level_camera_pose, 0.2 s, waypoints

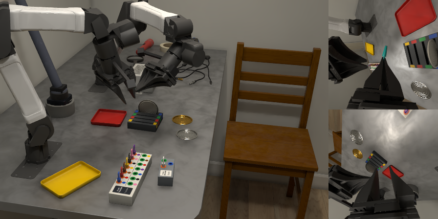R -94 497 1105, 20 93 31, -76 35 -55, 30. L -72 510 1207, -58 65 -49, 53 76 38, 2. Camera 656, 1 43 90, 100 -2 0
R477624526520593531424535445030 L482627552442565451553576538002

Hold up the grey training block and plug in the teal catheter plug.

R481627516516594530416529454030 L487624550447564444560575528000
